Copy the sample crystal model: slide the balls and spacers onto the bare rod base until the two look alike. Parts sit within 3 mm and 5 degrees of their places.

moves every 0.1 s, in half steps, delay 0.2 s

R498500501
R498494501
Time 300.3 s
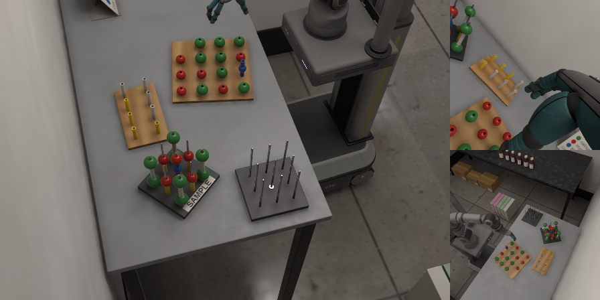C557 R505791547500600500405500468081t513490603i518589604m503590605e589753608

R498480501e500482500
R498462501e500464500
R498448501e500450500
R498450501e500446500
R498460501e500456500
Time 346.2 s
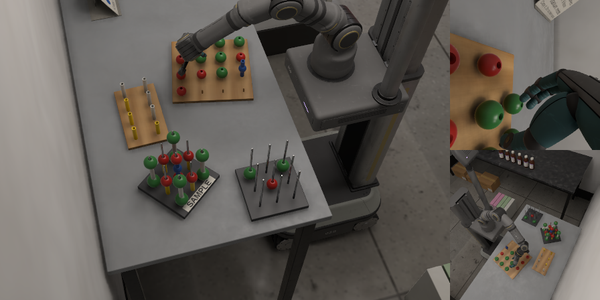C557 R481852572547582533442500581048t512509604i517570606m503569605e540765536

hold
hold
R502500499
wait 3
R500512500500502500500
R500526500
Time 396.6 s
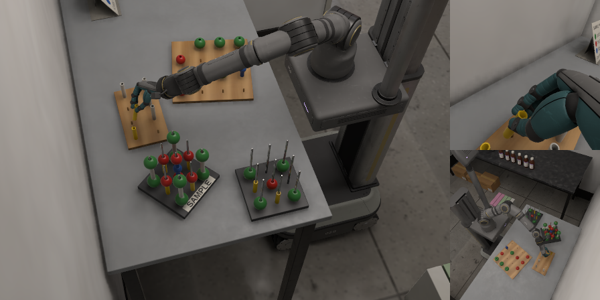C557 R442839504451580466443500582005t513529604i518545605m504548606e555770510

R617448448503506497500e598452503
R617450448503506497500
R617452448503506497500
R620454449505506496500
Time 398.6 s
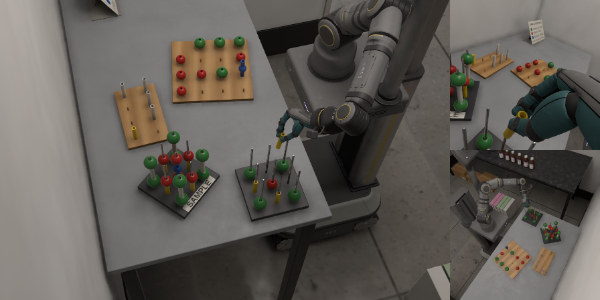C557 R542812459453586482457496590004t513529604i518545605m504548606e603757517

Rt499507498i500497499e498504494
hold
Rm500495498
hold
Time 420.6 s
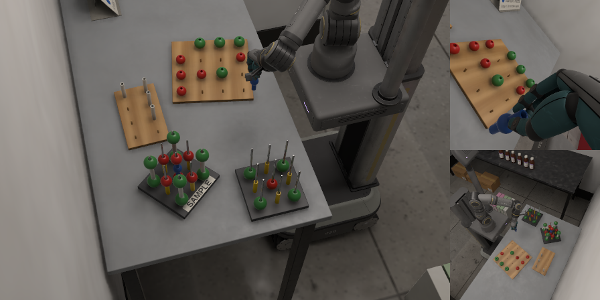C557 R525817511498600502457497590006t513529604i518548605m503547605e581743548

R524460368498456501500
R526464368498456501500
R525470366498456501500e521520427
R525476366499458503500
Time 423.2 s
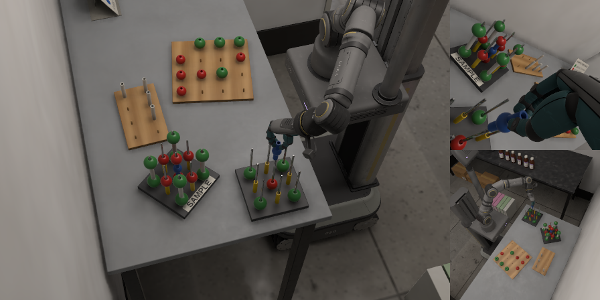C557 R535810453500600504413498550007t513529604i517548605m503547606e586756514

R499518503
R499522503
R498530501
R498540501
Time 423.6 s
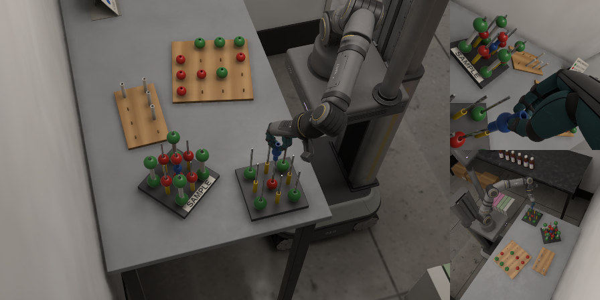C557 R535813453500600505413498550007t513529604i517548605m503547606e586757513

R499552503
R499564503
R499578503
R499588503
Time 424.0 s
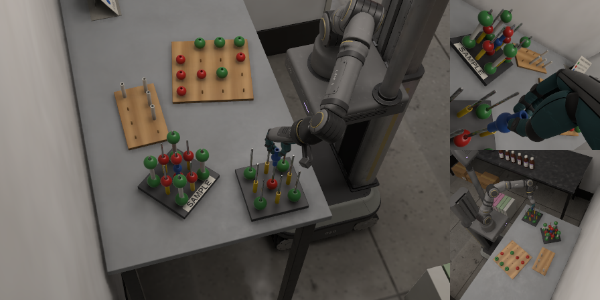C557 R535823453500600505413498550007t513529604i517548605m503547606e586758512

R499586503
R499576503t500509497m500496498
R499560503t500510497i500495499
R497542503t500511496i500495498
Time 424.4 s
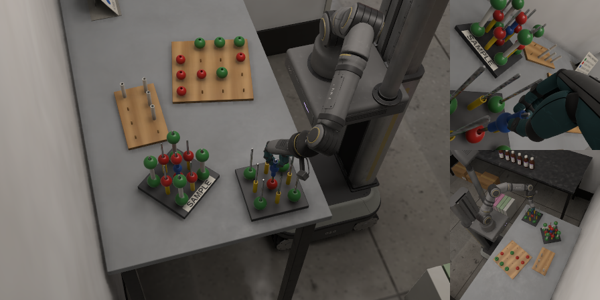C557 R535837453500600505413498550006t513529604i517548605m503547606e586761508

R497524503i500494498
Rt499507498i500497499
Rt499508498i500496499
Rt500509497
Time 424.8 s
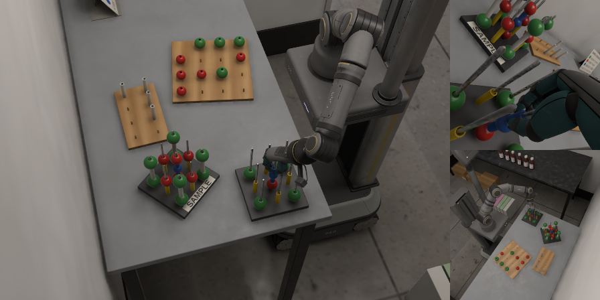C557 R535841453500600505413498550006t513529604i518548605m503547605e586763507

R499500503t500511496i499495498
hold
Rt500505499i500498499m500498499
R499498503t500499500i501500500m500499500
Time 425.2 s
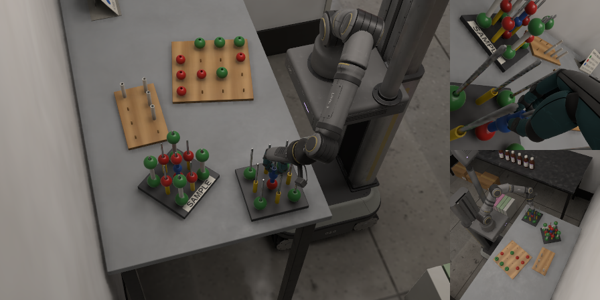C557 R535842453500600504413498550006t513529604i518548605m503547605e586763507

R499488503i501501500m500501500
R499472503t500498500i500502500m500502500
R498446501t500498500i500502500m500503500
R498418501t500497500i500503500m500503500
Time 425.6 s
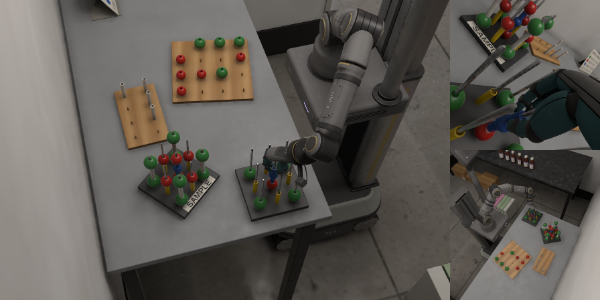C557 R535839453500600505413498550010t514526604i518550605m503548606e586762507

R490404519500504500500i500503500m500504500
R477408550498512501500t499499500m500505500
R462434584494518502500
R450470609493522503500i499501500m500502500
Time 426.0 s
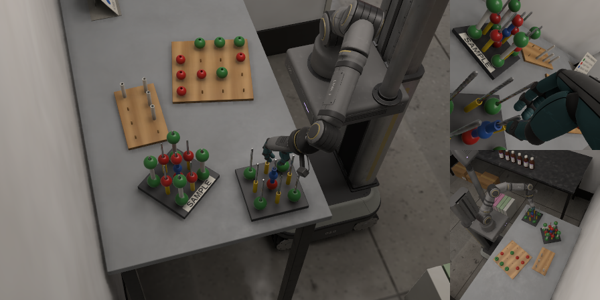C557 R534826455500600504414498552016t513524604i518553605m503552605e586757513

R445502622493524505500
R442522628495526504500
R442532628495526504500t500495500i500506500m500505500
R444538627493528505500t500489500i500511500m500511500
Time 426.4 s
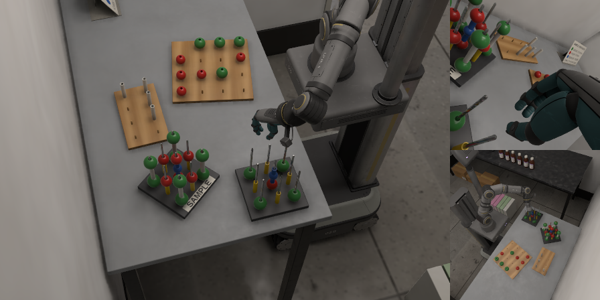C557 R525823475498600500422499563017t513524604i518554605m503554606e584750525

R446542626493528505500t500489500i500512500m500512500
R446544626494530507500t500492500
R445544624494530507500
R445546622494530507500
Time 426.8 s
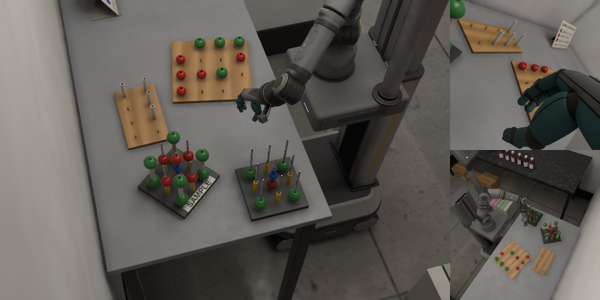C557 R515831498494600496436499576040t513513605i518566605m503566606e581746534

R445546622494528507500
R445548624497528508500e486502497
R445546624497528508500e484506487
R445546624497528508500e480510476
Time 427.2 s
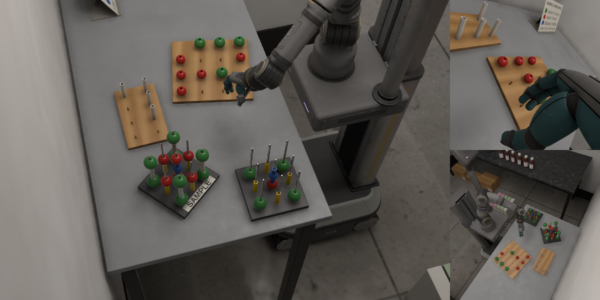C557 R507838517490599494448500585042t513513605i518566605m503567606e578746536

R445544622495526508500
R445544622497526508500
R448540619497524508500
R451534611498522507500
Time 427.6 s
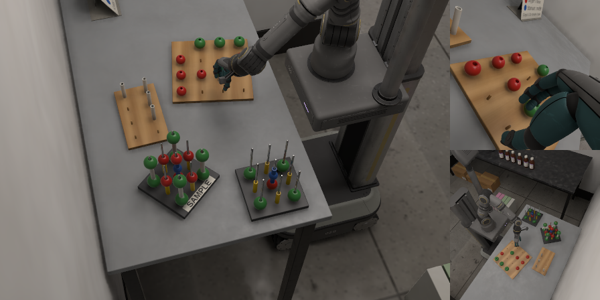C557 R496847540484599494464500593042t513513605i518566605m503567606e574748532

R459526593498516507500
R467518571500512504500
R479512545
R488506524
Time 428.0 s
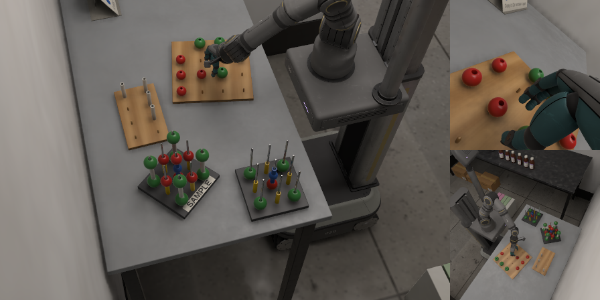C557 R490851554481598494472500596042t513513605i518566605m503567606e566752528

hold
hold
hold
hold
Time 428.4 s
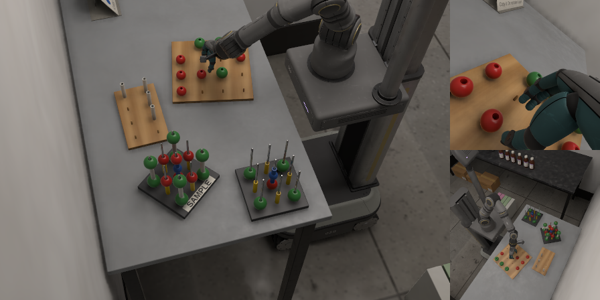C557 R489852557480598495473500596042t513513605i518566605m503567606e564753527

hold
R500500500
hold
R502500499
R500500500
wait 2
R493508498
R486516497
R479528495
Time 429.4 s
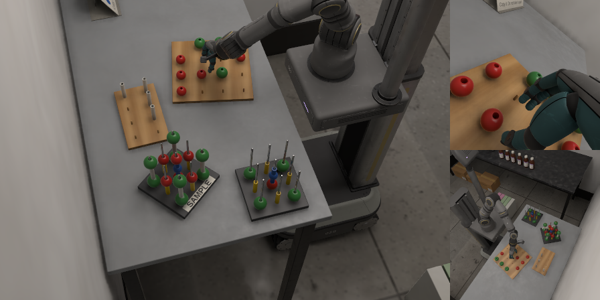C557 R488853557480598495473500596042t513513605i518566605m503567606e564753527

R477536496
R478538493
R481536496t500501500i500498500m500498500
R486528497t500506499
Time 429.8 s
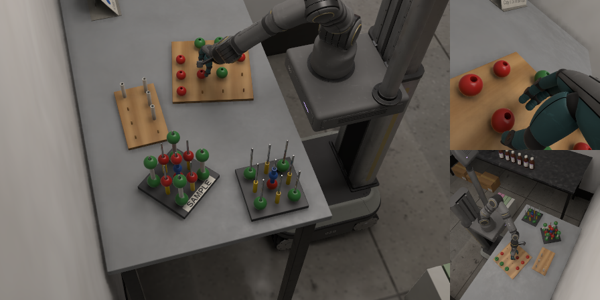C557 R485858556480598495473500596042t513513605i518566605m503567606e559757523

R491522499t500503500m500497500
R496514500t500505500i500495500m500494500
R498508501t500504500
Ri500496500m500494499
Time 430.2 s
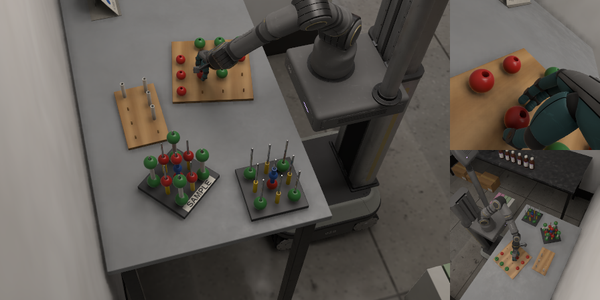C557 R483862555480598495473500596033t513517604i518563605m503562606e555761521

Rt500504500i500496500m500494499
Rt500501500i500496500m500494500
Rt500498500i500496500m501500500
Rt500503500i500499500m501500500
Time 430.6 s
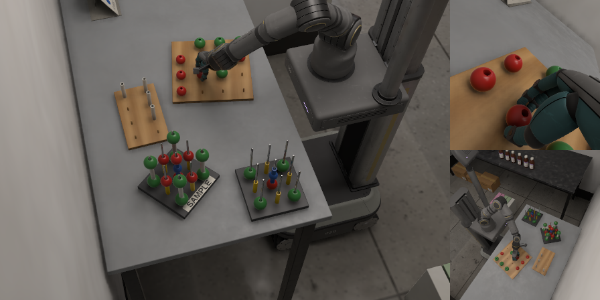C557 R483863555480598495473500596027t513519605i518559605m503558605e555761520

R500498500t501509498i500497499m501498498
R500484500t501514497i500495498m500496498
R500468500t501510498i500495499m500496499
R506448487498496501500
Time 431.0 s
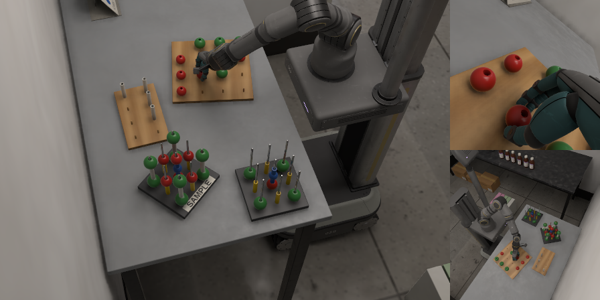C557 R483861555480598495473500596026t513520604i518558605m504558605e556761521

R511434468498492501500
R523428437500486500500
R531428415500480500500t500510498i500494499m500495499
R540432399500476500500t500511497i500493498m500495498
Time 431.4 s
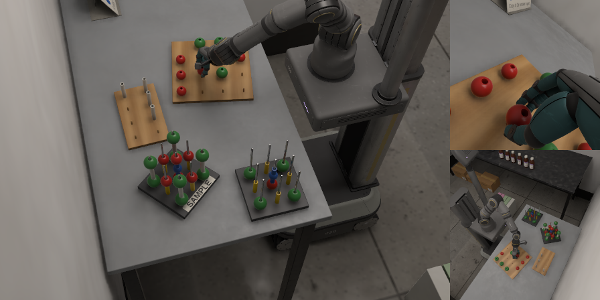C557 R485852550480598493470500595026t513520604i518558605m503558605e563754525

R541436392500474500500t501512497
R543440389500474500500t501513497i499492498m500494498
R542444387499472498500i499493498
R542446387499470498500
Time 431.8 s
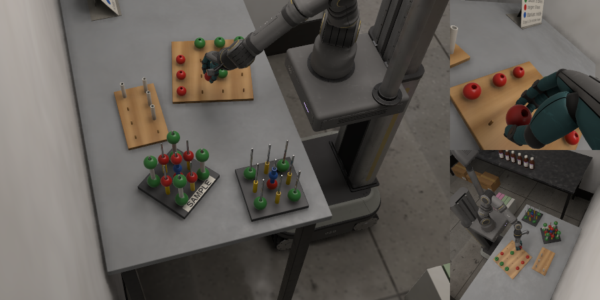C557 R492841532481598491456500590025t513520604i518558605m503558605e574748533

R542448387499470498500
R543450385500470500500
R542452383500470500500
R544454382500468500500
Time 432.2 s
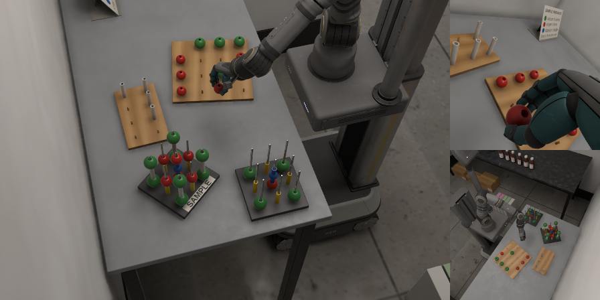C557 R499832512483598488441500581025t513520604i518558605m503557605e579745539

R544458382500468500500t501511498i500495499m501496499
R544460382499470498500t500509498i500496499
R545464379499470498500
R545468379499470498500m500496499
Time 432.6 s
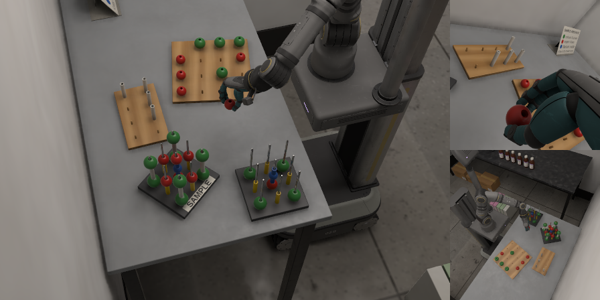C557 R507824492485598485427500569026t513520604i518558605m504558605e581745537

R545474379500470500500t500511498i500494499
R545480379500472500500t500510498i500495499
R545488379498474501500t501511498i499494499
R542500387498476501500t501513497i499493498m500495498
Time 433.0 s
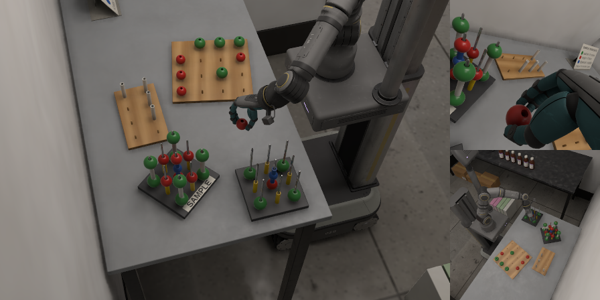C557 R516819468489598483416499554026t513520604i518558605m503558605e583748530

R536510400497480499500m500494498
R527516425499486498500
R518516448499490498500
R511512472
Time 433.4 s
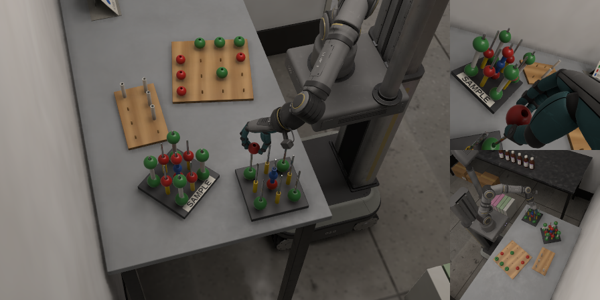C557 R522821452491598482410500544025t513520604i518558605m503557605e584752520

R505504490498496501500t500511497i500494499m501495498
Rt500509498i500496499m501496499
hold
hold
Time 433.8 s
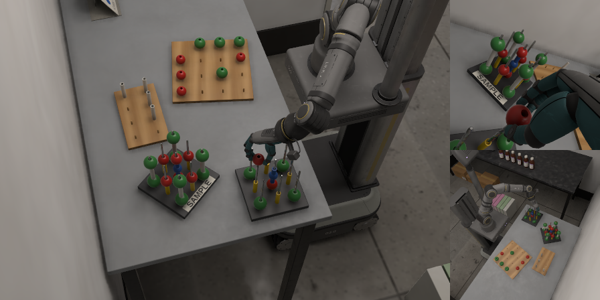C557 R524822449491598481409500542026t513520604i518558605m504558605e584754518

hold
hold
R497500503
hold
R497498503
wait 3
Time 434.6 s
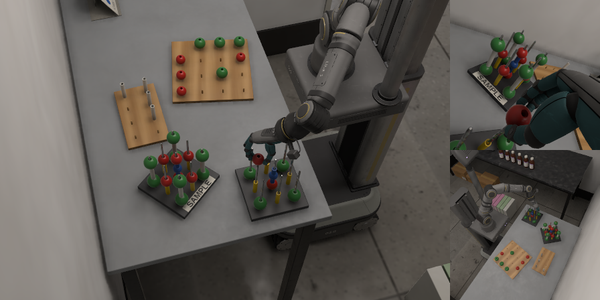C557 R523822450491598481409500542026t513520604i518558605m504558605e584754518

R499500503499504496500
R499504503498508494500
R497510503498508494500
R497516503
R496518501
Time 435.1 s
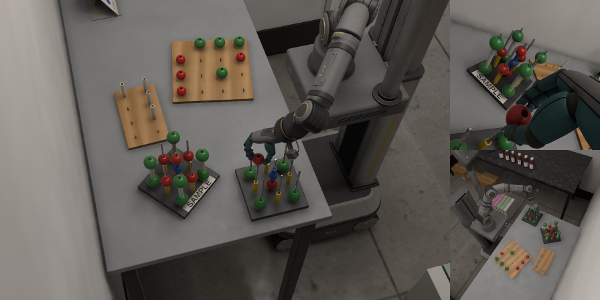C557 R523822450493598481411502545026t513520604i518558605m504558605e584754518

R499520503
R498528501
R499540503
R499556503
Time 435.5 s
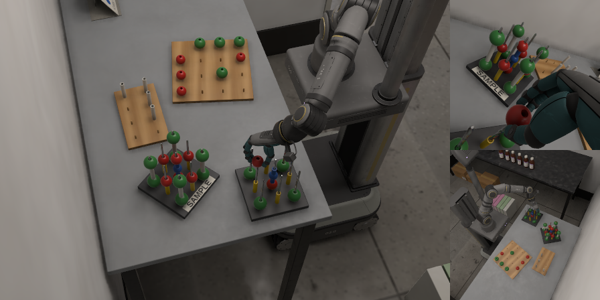C557 R523826450493598480411503546026t513520604i518558605m504558605e583755516

R499568503
R499574503
R499572503
R499560503t501511498i500495499m500495498
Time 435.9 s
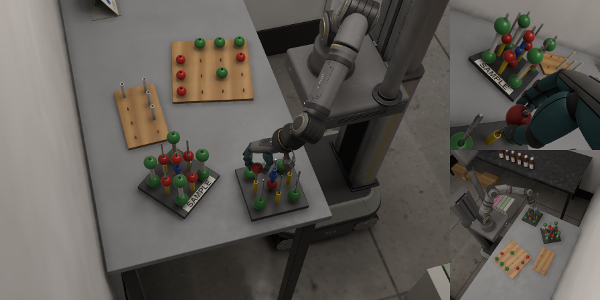C557 R523837450493598480411503546026t513520604i518558605m504558605e584757513

R499544503t501512497i500494499
R499524503t501511498i500495499
Rt500509498i499496499
R498502501
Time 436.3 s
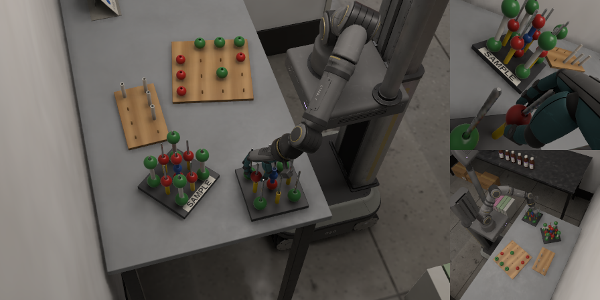C557 R523846450493598480411503546025t514520604i518558605m504557605e584760509

hold
hold
hold
Rt500505499i500498500m500498499
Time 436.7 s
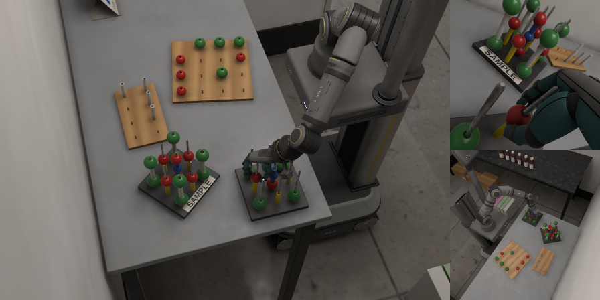C557 R523846450493598480411503546026t514520604i517558605m503557605e584761509

R499494503t500499500i501500500m500499500
R499482503i500501500m500501500
R499464503t500498500i500502500m500502500
R498436501t500498500i499503500m500503500
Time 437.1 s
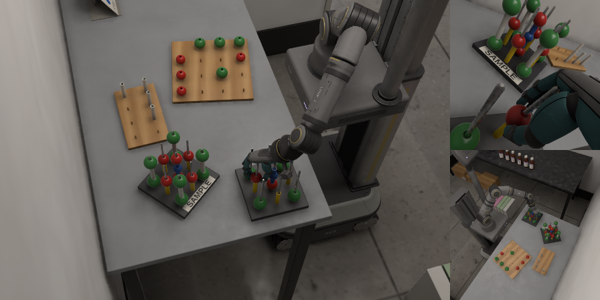C557 R523845450493598480411503546028t514518605i518559605m503558605e584760510

R497414503t500497500i500503500m500503500
R489398521m500504500
R477398545500502500500i500502500
R461420577500510500500t499499500
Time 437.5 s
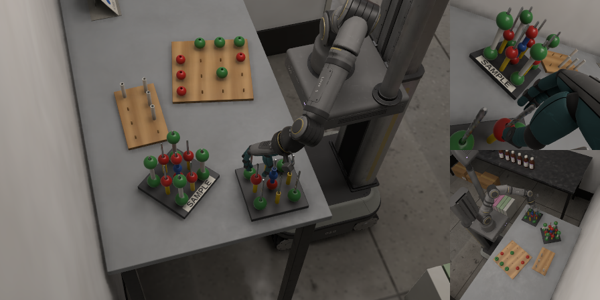C557 R523833450493598480411503545034t513516605i518562605m503562605e583756515

R451450601500520500500
R444478614500528500500i500501500
R441496619500534500500t500498500i500503500m500503500
R440508622502538499500
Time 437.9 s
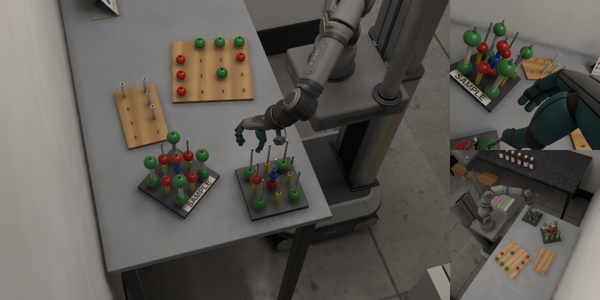C557 R516822465491598480415503553036t513515605i517563605m503563605e582749526

R440518622503540501500t500498500
R440524622503542501500
R441528619503544501500
R443530619502544499500e487504494
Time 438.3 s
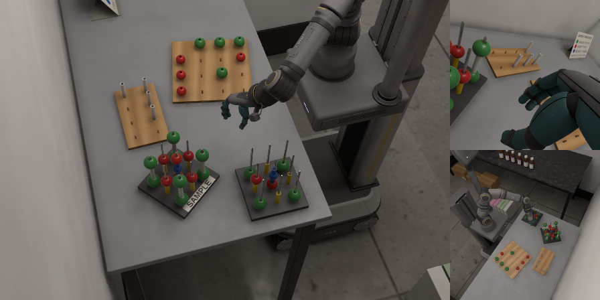C557 R506824486487598484430502571041t513513605i518566605m503566605e580747531

R443534619502544499500
R442536617501544502500
R442538617501546502500
R442542615503544501500
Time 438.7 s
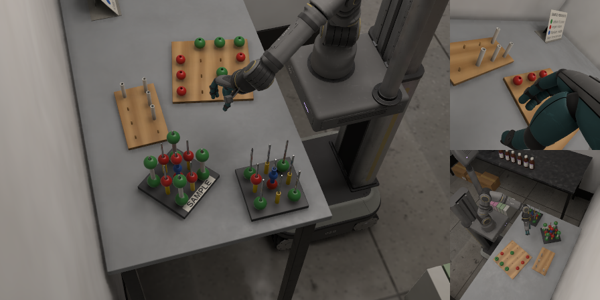C557 R495831508483598489453502588041t513513605i518566605m503566605e577748530

R444544614503544501500
R444546614503544501500
R444548614501542502500
R445550612500540500500
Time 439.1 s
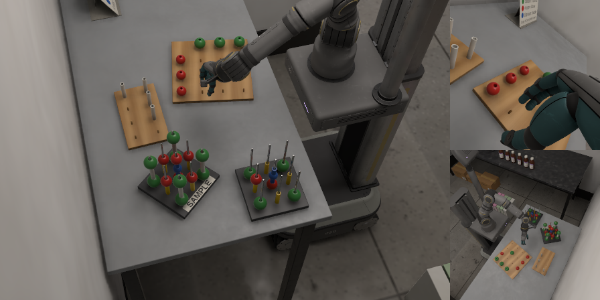C557 R485838528480598495478501598041t513513605i518566605m503566605e569752524

R446552609500538500500
R451550601502534499500
R458548589503528501500
R467538569501520502500
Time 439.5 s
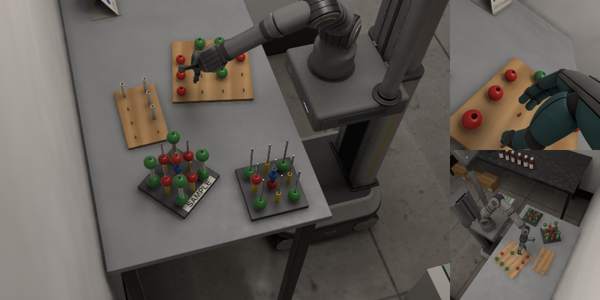C557 R476847546480598500500500600041t513513605i518566605m503566605e557760520

R476530548501514502500
R487516528500508500500
hold
hold
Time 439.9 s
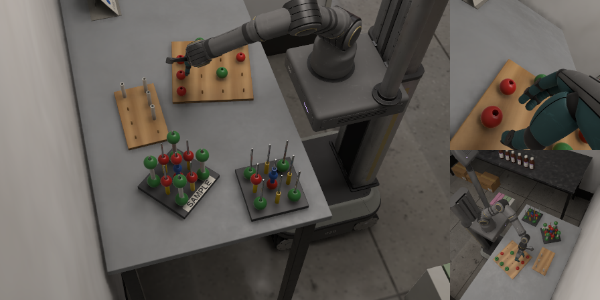C557 R473852554480598502508500600041t513513605i518566605m503566605e549765520

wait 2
R498500501
R496504500
R490512502
R484522502
